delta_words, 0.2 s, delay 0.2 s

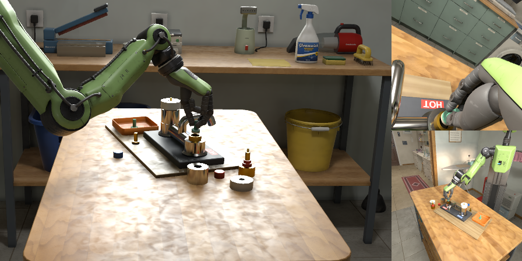R 14 434 1545, 0 100 0, 99 0 -11, 0, tips 16 40 125, 24 55 125, 6 56 126, -10 41 63. Base. Camera 547, 1 28 96, 100 -4 0

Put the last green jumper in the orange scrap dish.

R left 34 up 51 away 55 ccw 13 open 1t500507498i499497499m500494498r500500496 B500500500
